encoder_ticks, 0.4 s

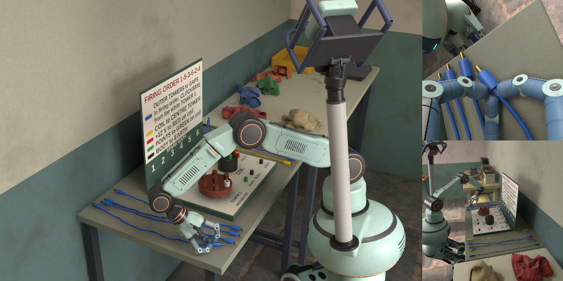R joints -42 52 72 2 90 12, 282 336 8, -57 -35 -75, 63 39 -66, 9, tips 0 -15 131, 15 6 131, -7 2 132. Torso joints 193. Base. Camera -289 1432 1048, 41 -78 -47, -88 -47 0
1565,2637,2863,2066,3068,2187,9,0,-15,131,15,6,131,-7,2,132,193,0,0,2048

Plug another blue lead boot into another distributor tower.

1564,2641,2865,2063,3065,2190,0,0,-13,131,9,5,130,-3,2,129,193,0,0,2048
